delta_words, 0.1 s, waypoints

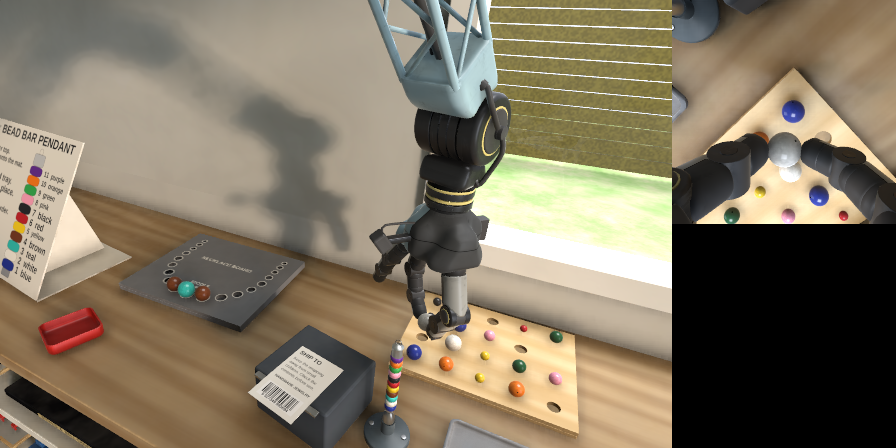R 147 379 475, -1 100 1, -30 -1 95, 21, tips 0 -23 176, 30 111 168, 0 22 178, -30 110 167. Camera 480, 2 44 90, 100 -3 0

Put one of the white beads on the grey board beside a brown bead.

R left 52 up 2 away 23 ccw 1 close 14t500503499i500500499m500495499r500500500
